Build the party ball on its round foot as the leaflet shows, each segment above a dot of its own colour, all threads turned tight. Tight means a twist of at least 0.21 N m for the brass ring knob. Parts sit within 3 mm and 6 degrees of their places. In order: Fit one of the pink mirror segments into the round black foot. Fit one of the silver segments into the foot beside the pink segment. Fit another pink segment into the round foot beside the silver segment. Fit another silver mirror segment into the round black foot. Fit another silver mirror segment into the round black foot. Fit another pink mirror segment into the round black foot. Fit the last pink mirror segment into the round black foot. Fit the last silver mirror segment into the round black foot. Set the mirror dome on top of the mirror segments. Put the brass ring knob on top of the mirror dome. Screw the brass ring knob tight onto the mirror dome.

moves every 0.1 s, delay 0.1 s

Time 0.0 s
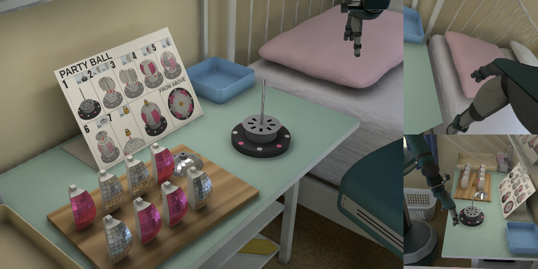C533 R607643590499600500503500600096t515488623i521606624m504606625e609540489

hold
R500495500
R500487500
R500487500
R500495500
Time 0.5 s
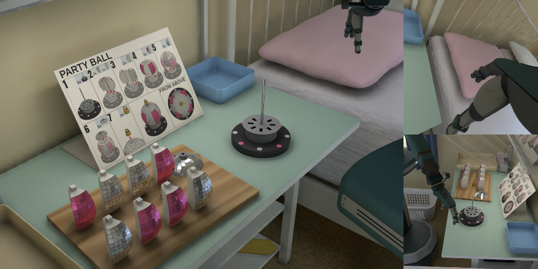C533 R607639590499600500503500600096t515488623i521606624m504606625e609539488

R500503496498500500500
R501508490494500500500
R501507482490500500500
R502504475486500500500
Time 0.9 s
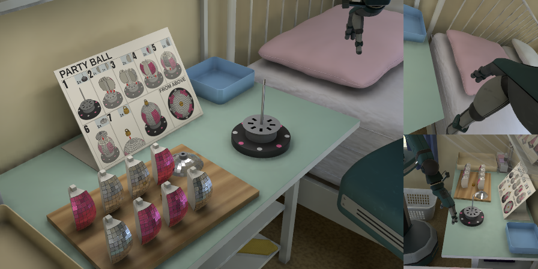C533 R607641587499600495503506600096t515488623i521606624m504606625e609538487

R502501470482500500500
R502500468481500500500
R502500468481500500500
R503500468481500500500
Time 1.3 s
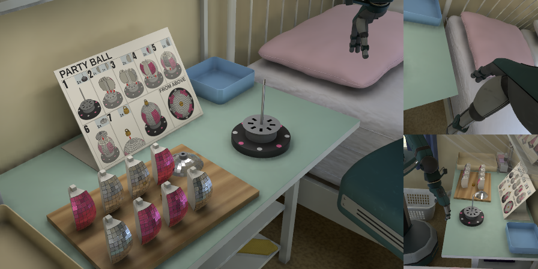C533 R608641573499595470503530595096t515488623i521606624m504606625e609537486

R503500469481500500500
R502500471482500500500
R501500475485500500500
R501500481488500500500
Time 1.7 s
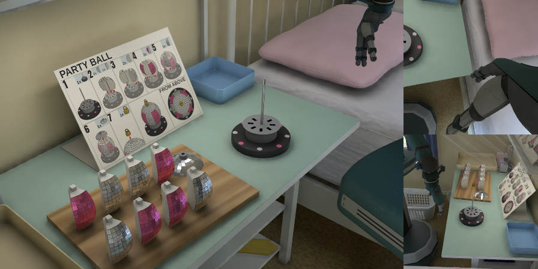C533 R609641560498585447503553585096t515488623i521606624m504606625e610537486

R501500489493500500500
R501500496497500500500
hold
hold
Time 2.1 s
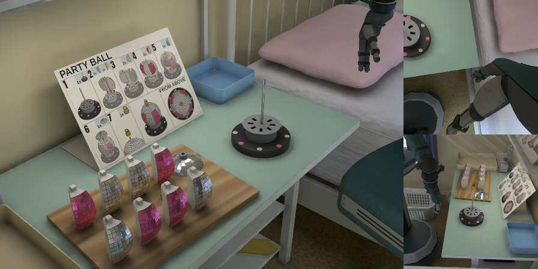C533 R609641555498580440503560580096t515488623i521606624m504606625e610538487

hold
B500500503
B502500510
B504500520
R498500501 B505500531
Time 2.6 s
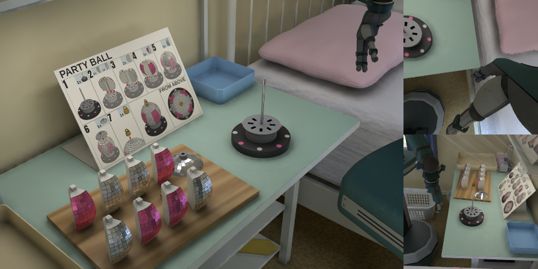C533 R606641556499580440501560580096t515488623i521606624m504606625e609538487

B507500541
R499500499 B509500550
B510501557
B511501564
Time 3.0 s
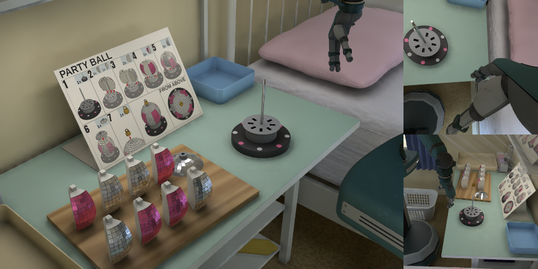C533 R587641556506580440491560579096t515488623i521606624m504606625e600538488

B512501570
R499500500 B513501575
B513501579
B514501581
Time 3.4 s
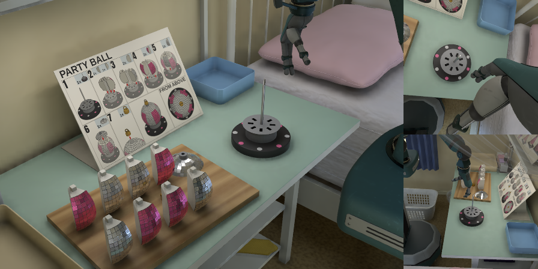C533 R556641551519580443475560576096t515488623i521606624m504606625e584538487

B514501582
B514501582
B514501580
B514501576
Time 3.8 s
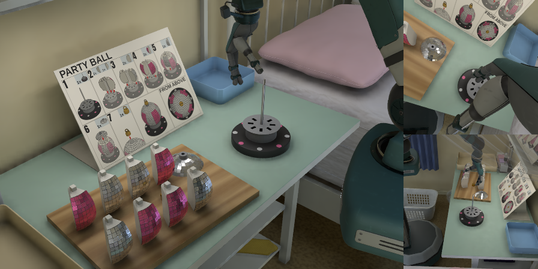C533 R523641537532580449457560567096t515488623i521606624m504606625e565538482

B513501573
B511501567
B510501561
B509501552
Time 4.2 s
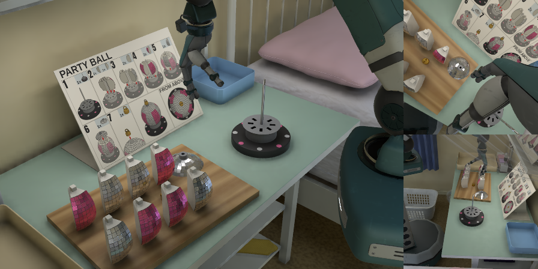C533 R497641519542580457444560557096t515488623i521606624m504606625e550538474

B508501544
R501500501 B506500535
B504500525
B503500515
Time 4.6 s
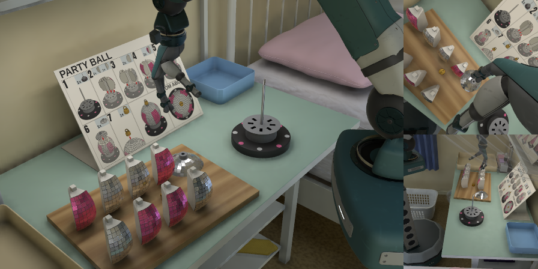C533 R485641506547580463437560550096t515488623i521606624m504606625e541538467

R501500501
R500500501
hold
hold
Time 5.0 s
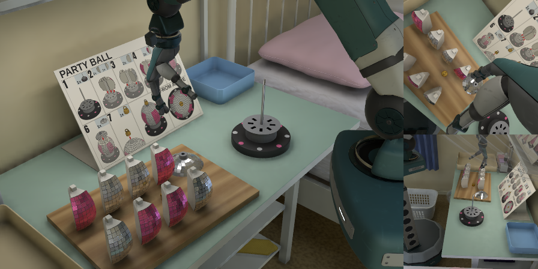C533 R483641505548580464436560549096t515488623i521606624m504606625e540538466

hold
hold
Ri499500500m500490500
Ri497500500m500466493
Ri495500500m501445471
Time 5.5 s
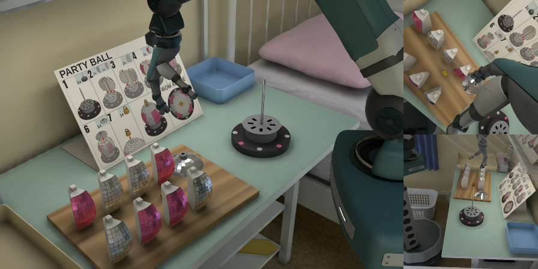C533 R483641505548580463437560549096t515488623i521606624m504601625e540538466

Ri495500500m502450457
Rm502472461
hold
Rm500498492
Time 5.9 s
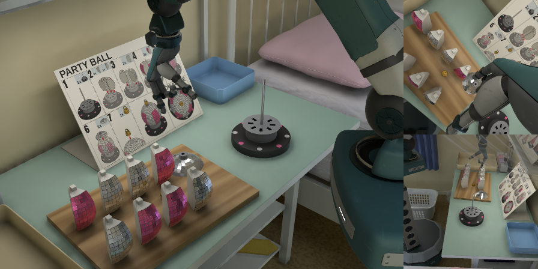C533 R483641505548580463437560549072t515488623i515605624m506545582e540538466

Rm500499494
hold
hold
hold
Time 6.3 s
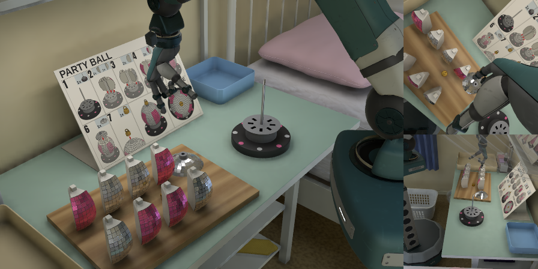C533 R483641505548580463437560549072t515488623i515605624m506543575e540538466

R498502501500490500500t500504501i500492501
R496504502499479499500t500512501i500483498
R494507503499466499500t500511501i500484497
R492509504498454499500t500512499i500485488
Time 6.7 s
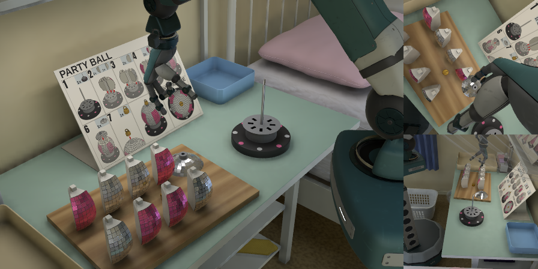C533 R482642506555579474428561534057t515495624i515592624m506543574e538539467

R491510505497448499500t500510494i501487485
R491511505497446499500t500512487i501489488
R491511504497445499500t500512484i501490494
R491511504496444499500t501511487i501492498
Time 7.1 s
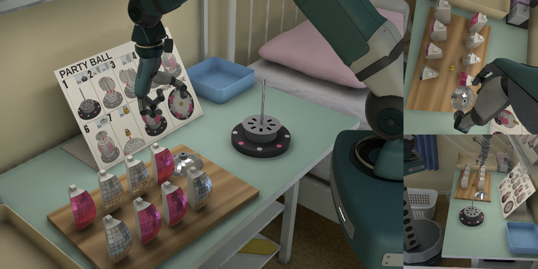C533 R479647509560578517426562473034t516510616i516576609m506543574e532544468

R490511504496444499500t501512493
R490511504495444500500t501507499i500499500
R491511504495445500500t500503499i501494498m500500499
R491511503494445501500t500499500i500499500m500501500
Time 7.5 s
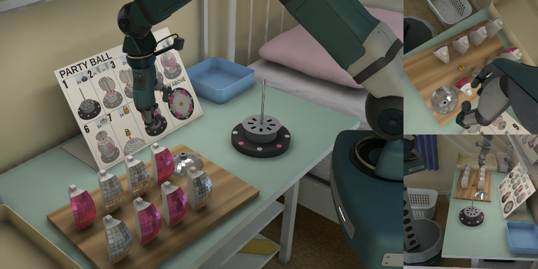C533 R473651512531580551472559424019t517522607i517570608m506543574e528548468

R490511503494445501500t500501499
R491511503493445501500i500499500m500500501
R492513503493448501500t500508498i501493498m500500498
R493517503494454502500t500502500i500498500m500499500
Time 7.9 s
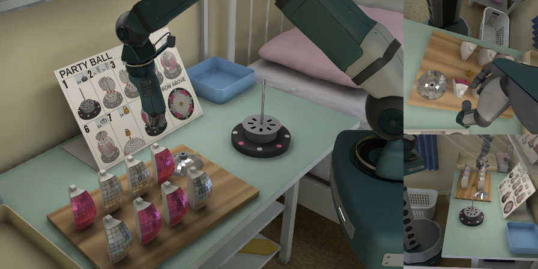C533 R468656514487585550536551422017t517523606i517567607m506544574e526551469

R494520502496469502500i499503501m500500501
R497520500498484501500i499505501
R499512499499494500500
R500504500i500501500
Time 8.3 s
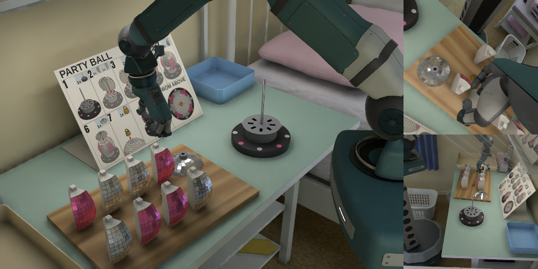C533 R465665514468587536563548439016t517525606i517568608m506543575e523554471

hold
hold
Rt502504503
Rt502513503
Rt502513503
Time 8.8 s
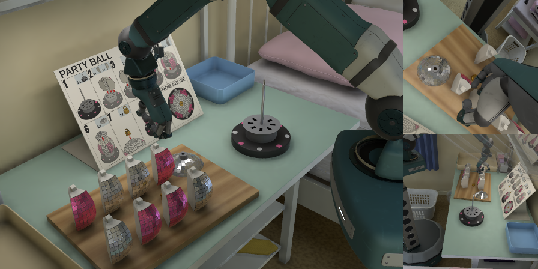C533 R465665514468588536563548439015t517525607i517569607m506543575e523555471

Rt501515502
Rt501515500
Rt500511501
Rt499506502
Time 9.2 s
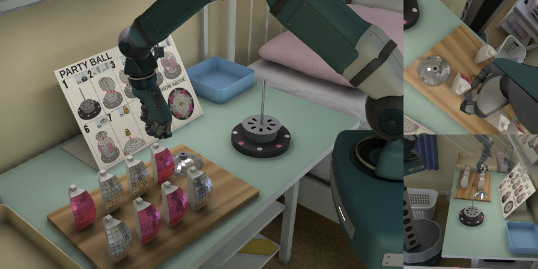C533 R465665514468588536563548439000t519542611i517569607m506543575e523555471

Rt499501503
Rt499499504
Rt499498504
Rt499498504
Rt499498504
R500501499t500498503
R500508499t500498503
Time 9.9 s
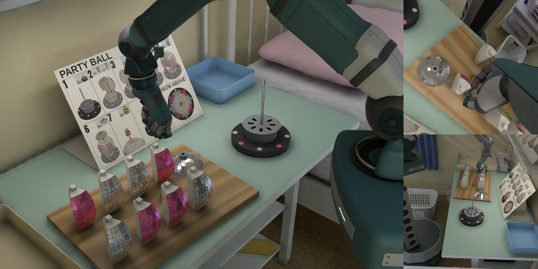C533 R465665514468588536563548439000t517545618i517569607m506543575e523555471

R500516499500499500500t500498502
R499518500t499498502
R499516500t499498502
R500512499t499498502
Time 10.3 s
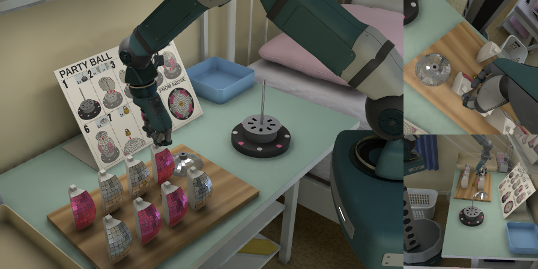C533 R465671514468588536564548440000t517542621i517569607m506543575e521558472

R500509500t500498501
R500508500t500498501
R500507500
R500507500
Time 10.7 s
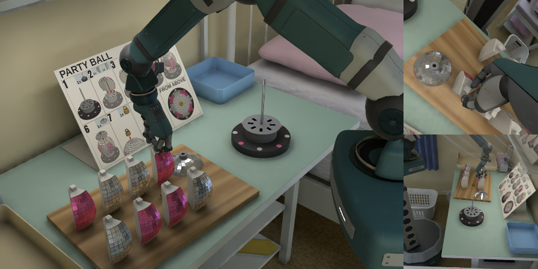C533 R465675514467588536564548440001t516540622i517569607m506543575e520560473

R500506500
R500504500t500499501
hold
hold
Rt501485501
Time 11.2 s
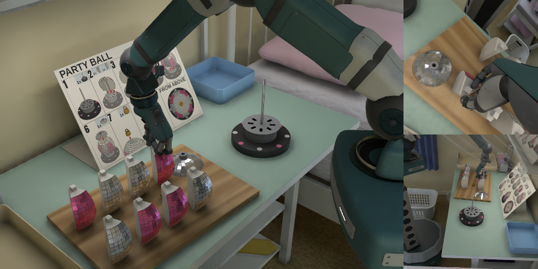C533 R465677514468588536564548440002t516539623i517568607m506543575e519562473

Rt499490501
Rt501511497
Rt501522495
hold
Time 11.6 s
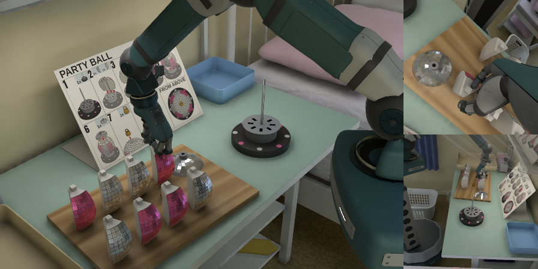C533 R465677514468588536564548440009t516532624i517568607m506543575e519562473

hold
Rt502512495
hold
Rt502511495
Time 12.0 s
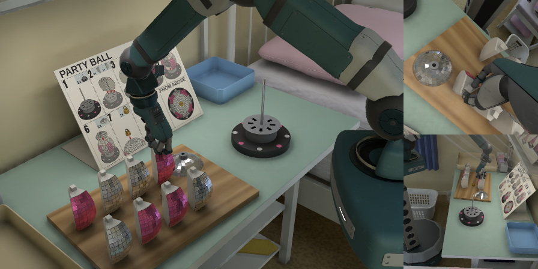C533 R465677514468588536564548440000t517547621i517568607m506543575e519561473

hold
Rt502509496
Rt502508496
hold
R501501500
R501499500
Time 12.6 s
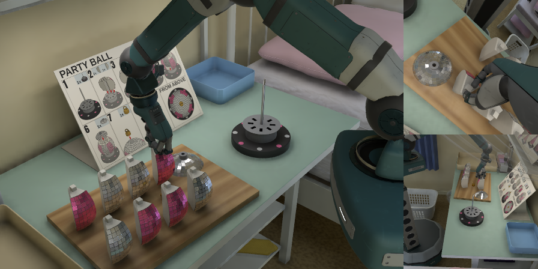C533 R465676514468588536564548440000t517548621i517570607m506543575e519561473

R502498498501500502500
R504498496503500504500
R506497494503500505500
R506497494503500505500
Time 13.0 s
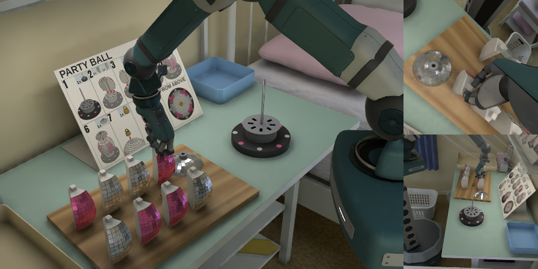C533 R466676513464585538562552441000t517549620i517571608m506543575e521559472

R506497494503500505500
R506496494503500505500
R505492496502500504500
R503487498501500502500
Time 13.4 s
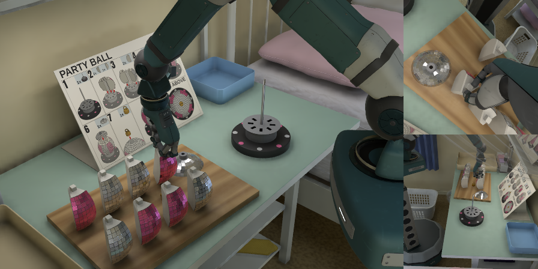C533 R468674510458581541558559443000t517550620i517571608m506543575e524553469

R502481500
R503475503500502500500
R510472514500508500500
R519473524500516500500
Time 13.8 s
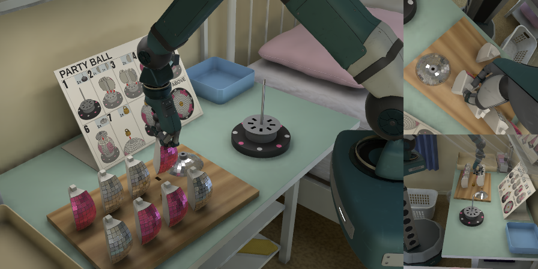C533 R470665511458580543556560443000t517550620i517571608m506543575e528548467

R526480534500530500500
R529487539500541500500
R530494540500548500500
R530499539500551500500
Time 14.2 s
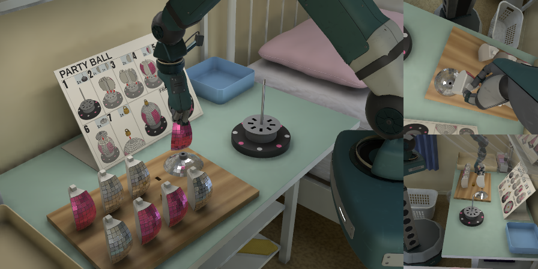C533 R482657526483580558523560424000t517550620i517571608m506543575e535544471

R530501538500551500500
R529501538500552500500
R530501537500552500500
R530501537500552500500
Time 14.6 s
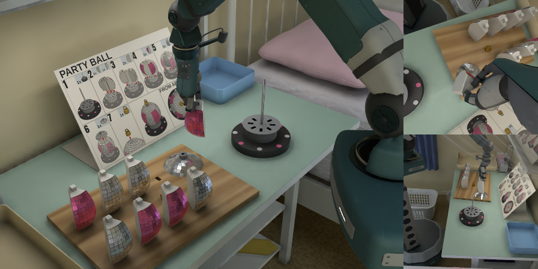C533 R496657542527580553464560429000t517550620i517571608m506543575e538548481

R530501536500552500500
R530501536500552500500
R529501536501552500500
R529501535501551500500
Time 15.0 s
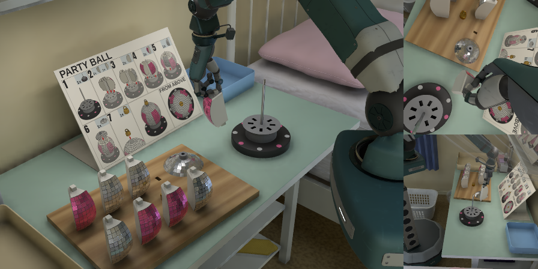C533 R511658557557580519425560474000t517550620i517571608m506543575e543555491

R529501535500551500500
R529501535500551500500
R528501534501550500500
R526501531501546500500
